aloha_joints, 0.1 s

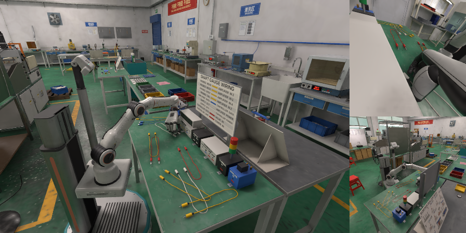R joints -48 46 57 -92 151 101, 549 331 820, 23 -22 -95, -39 -91 12, 9, tips 24 45 154, 25 88 157, 9 61 105, -14 57 94, -30 56 85. Torso joints 295. Base. Camera 469 -904 1554, 4 91 -42, 100 -4 0
[-0.839, 0.809, 0.988, -1.599, 2.630, 1.755, 0.06, 0.024, 0.045, 0.154, 0.025, 0.088, 0.157, 0.009, 0.061, 0.105, -0.014, 0.057, 0.094, -0.030, 0.056, 0.085, 0.295, 0.000, 0.000, 0.000]

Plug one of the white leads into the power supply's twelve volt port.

[-0.839, 0.811, 0.989, -1.591, 2.621, 1.763, 0.06, 0.024, 0.045, 0.154, 0.025, 0.088, 0.157, 0.009, 0.061, 0.105, -0.014, 0.057, 0.094, -0.030, 0.056, 0.085, 0.295, 0.000, 0.000, 0.000]
